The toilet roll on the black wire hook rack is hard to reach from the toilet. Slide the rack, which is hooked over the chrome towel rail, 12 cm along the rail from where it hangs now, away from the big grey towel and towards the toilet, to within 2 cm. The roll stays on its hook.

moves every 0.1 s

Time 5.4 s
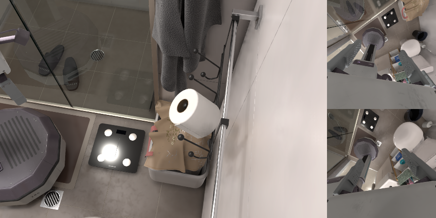C564 R409662348500600500556500417104e353595322 L388639441500600500556500417104e325599461

R498499500500500500460 L498499500
R503500500500501499460
R511501499501502496460e503501501
R527503497502505492460e508504497
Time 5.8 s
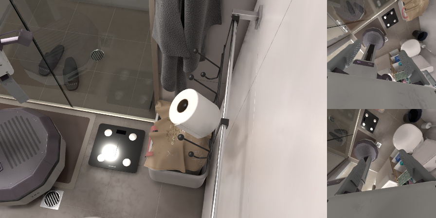C564 R411662348502600500555499416091e353595321 L388639441500600500556500417104e325600461

R544504494502508488460
R555506493503510485461 L498500500
R560507492503511484500
R560507492504511483500
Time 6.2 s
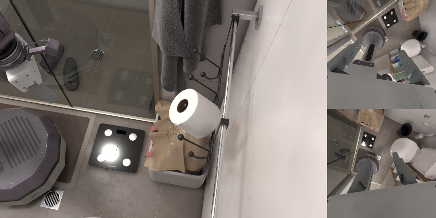C564 R435665344523597503541493409051e360599318 L388639441500600500556500417104e325599461

R560506492504511483500
R559505492503511482500e526521491
R559505492503511483500
R559505492503511483500
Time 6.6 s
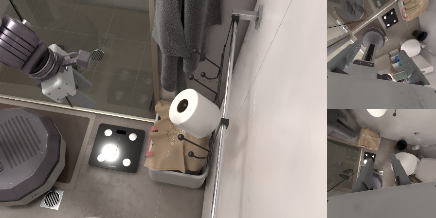C564 R459668341544590502525490404043e369607315 L387639441500600500556500417104e324599461

R559505491503512483500
R559505491503511482500
R559505490504511482500
R557505490504511483500
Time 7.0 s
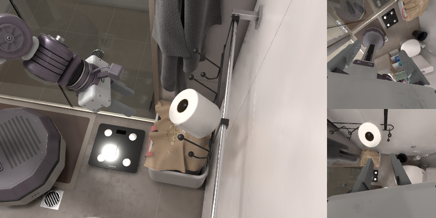C564 R481670337561579498510490401043e379614316 L388639441500600500556500417104e324599461

R557505490503511483500
R557506490503511483500
R556507490503511483500
R552507490503510483500
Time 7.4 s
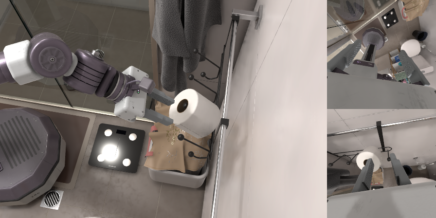C564 R507674332578562489490495401043e390622320 L388639441500600500556500417104e324599461

R546506491503509485500
R535505492502507488500
R522504495501505491500
R510502498
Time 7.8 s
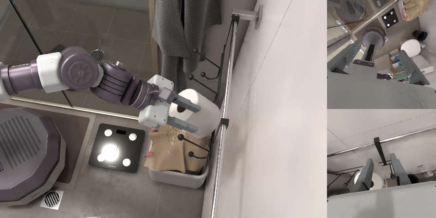C564 R520676329584552483481499402043e399629326 L388639441500600500556500417104e324599461

R502500500501501498500
hold
hold
hold
hold
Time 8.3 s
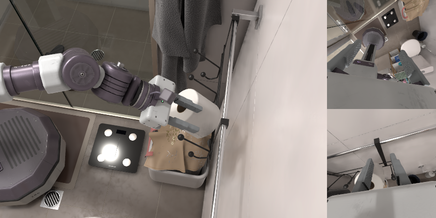C564 R521676329585550483480500402043e399630326 L388639441500600500556500417104e324599461

hold
R497497500
R496497501
hold
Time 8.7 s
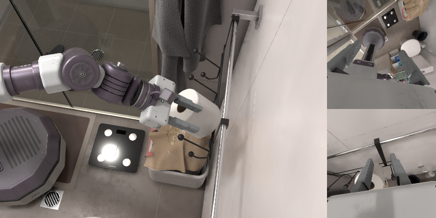C564 R521676329585550483480500402043e399630326 L388639441500600500556500417104e324599461

hold
R498498500
hold
R499499500
R503502500
R509506500
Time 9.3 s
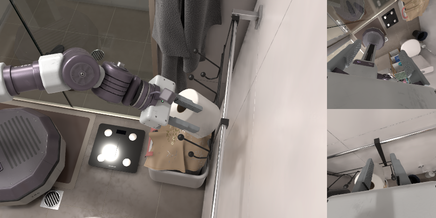C564 R521676329585550483480500402043e400630327 L388639441500600500556500417104e324599461

R517511500
R523514499
R523514498
R520512497500500499483
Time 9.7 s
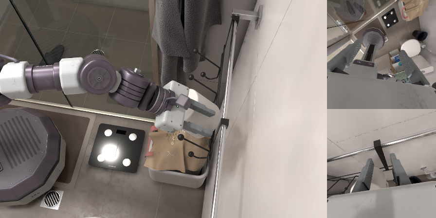C564 R529682329585551483480500402043e407637335 L388639441500600500556500417104e324599461

R513507498
R506504498
R501500500
hold
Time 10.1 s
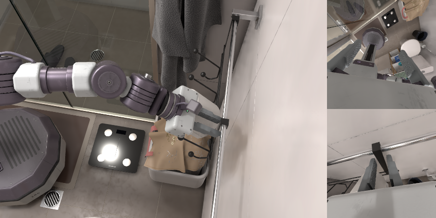C564 R535685328585550483480500402026e410643339 L388639441500600500556500417104e324599461

hold
R497499500499500500473
hold
R497498500500500500500
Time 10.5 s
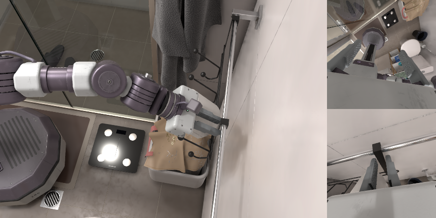C564 R535685328585550483480500402022e410643340 L388639441500600500556500417104e324599461

hold
hold
hold
hold
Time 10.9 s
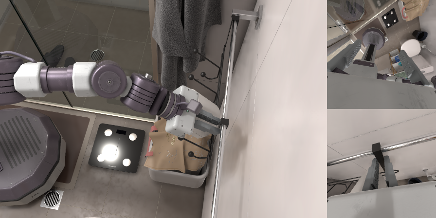C564 R535685328585550483480500402015e410643340 L388639441500600500556500417104e324599461

hold
hold
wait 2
R496498498
R496498494
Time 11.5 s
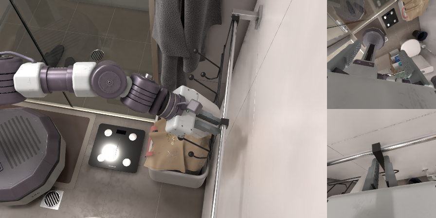C564 R535685328585550483481500402015e410643340 L388639441500600500556500417104e324599461

R494498486
R493498477
R491498466 L497499498
R489498457
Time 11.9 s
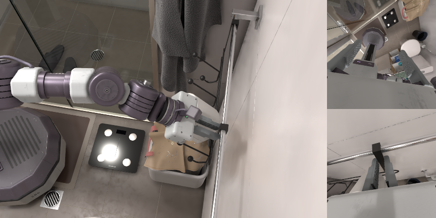C564 R534685323585550485482500402015e409643336 L388639442500600500556500417104e324599461

R488498454
R488498455
R489498459
R490498463
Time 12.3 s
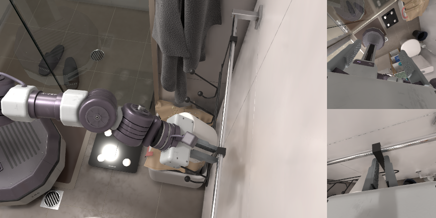C564 R531685308585551485483500402015e407644328 L388639441500600500556500417104e324599461

R490498466
R491498468
R492498473
R493498479
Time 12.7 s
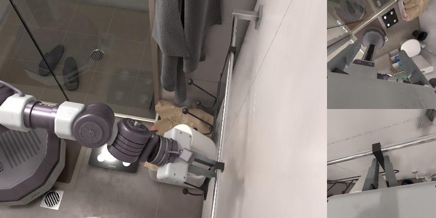C564 R530685300585551485483500402015e406647325 L388639442500600500556500417104e324599461

R494498485
hold
hold
hold
hold
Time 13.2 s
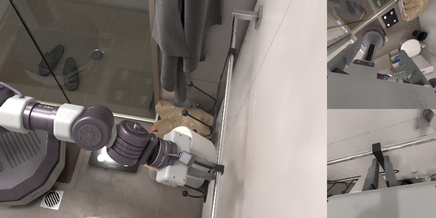C564 R530685299585551485483500402015e406647325 L388639442500600500556500417104e324599461

R496498495500502499540
R496498499500502499540
R496498501500502499540
R496498503500501500538 L498500500
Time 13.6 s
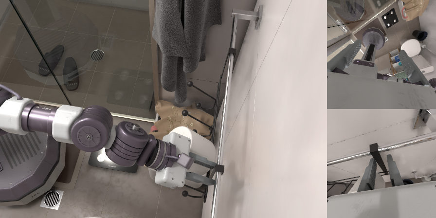C564 R529685298585550484481500402032e405646324 L387639440500600500556500417104e324599461

R493495505 L498500503
R486491507 L498500504
R473484506
R461478506
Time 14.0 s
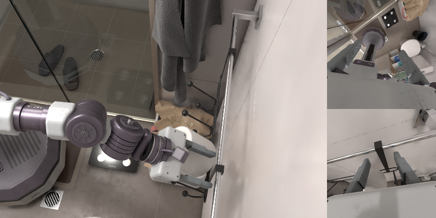C564 R525682301585550483481500402062e400641319 L388639442500600500556500417104e324599461

R454475505
R455475506
R465480506
R477487505
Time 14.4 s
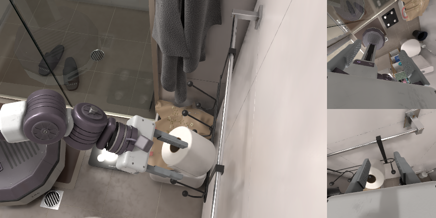C564 R508672303585550483481500402062e386636304 L387639441500600500556500417104e324599461

R489495503
R495498501
hold
hold
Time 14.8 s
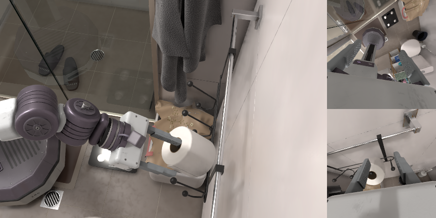C564 R506672304585550483481500402062e384636303 L388639442500600500556500417104e324599461

hold
R498498500
hold
hold
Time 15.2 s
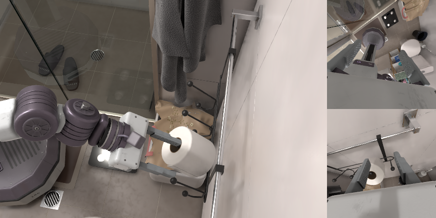C564 R506671304585550483480500402062e384636303 L388639441500600500556500417104e324599461

hold
hold
hold
hold
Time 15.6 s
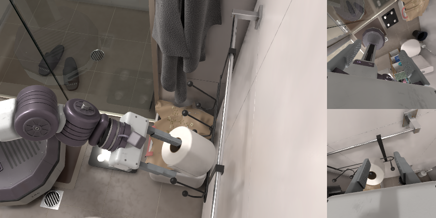C564 R506671304585550483481500402062e384636303 L388639441500600500556500417104e324599461

hold
hold
hold
hold
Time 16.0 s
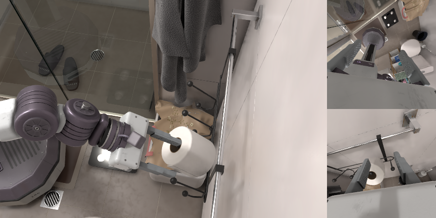C564 R506671304585550483481500402062e384636303 L388639441500600500556500417104e324599461

done
